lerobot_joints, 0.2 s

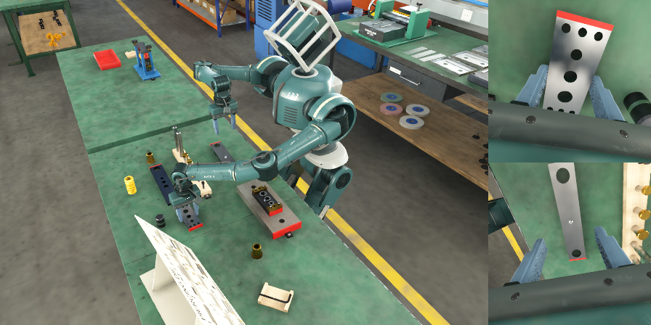R joints 90 41 -75 127 -80 102 -3, 329 -129 201, -1 0 -100, 100 0 -1, 66. L joints 76 8 -84 44 78 -83 -51, 603 90 14, 0 0 -100, 100 5 0, 56. Torso joints 381. Base. Camera 860 1150 1067, -34 -72 -61, -89 46 -4
{"right_j1.pos": 90.2, "right_j2.pos": 41.5, "right_j3.pos": -74.7, "right_j4.pos": 127.1, "right_j5.pos": -79.7, "right_j6.pos": 102.2, "right_j7.pos": -3.4, "right_grip.pos": 60, "left_j1.pos": 76.2, "left_j2.pos": 7.6, "left_j3.pos": -84.3, "left_j4.pos": 43.8, "left_j5.pos": 77.9, "left_j6.pos": -82.6, "left_j7.pos": -51.1, "left_grip.pos": 51, "t1.pos": 381.0, "forward.pos": 0.0, "left.pos": 0.0, "turn_left.pos": 0.0}

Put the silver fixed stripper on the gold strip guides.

{"right_j1.pos": 90.3, "right_j2.pos": 41.5, "right_j3.pos": -74.7, "right_j4.pos": 127.3, "right_j5.pos": -79.7, "right_j6.pos": 102.2, "right_j7.pos": -3.3, "right_grip.pos": 60, "left_j1.pos": 76.8, "left_j2.pos": 8.2, "left_j3.pos": -84.0, "left_j4.pos": 45.0, "left_j5.pos": 78.0, "left_j6.pos": -83.5, "left_j7.pos": -50.5, "left_grip.pos": 42, "t1.pos": 381.1, "forward.pos": 0.0, "left.pos": 0.0, "turn_left.pos": 0.0}
